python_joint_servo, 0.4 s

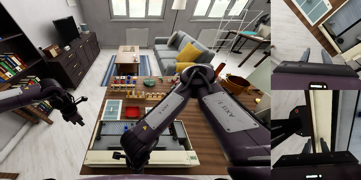R joints 94 0 -115 130 -67 -13 127, 199 -8 161, 0 0 -100, 100 0 0, 30. L joints 116 72 -129 116 -74 1 -94, 396 342 212, 0 0 -100, -71 -70 0, 40. Torso joints 781. Base. Head 0 45. Camera 136 3 754, 70 0 -71, 0 -100 0
right.servo_j([1.647, -0.001, -2.015, 2.275, -1.178, -0.223, 2.217])
right.gripper.move(0.030)
left.servo_j([2.018, 1.257, -2.246, 2.025, -1.286, 0.013, -1.636])
left.gripper.move(0.040)
torso.move(0.781)
base.move(0.000, 0.000, 0.000)
head.move(-0.001, 0.786)

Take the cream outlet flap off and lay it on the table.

right.servo_j([1.624, -0.008, -2.046, 2.253, -1.162, -0.252, 2.194])
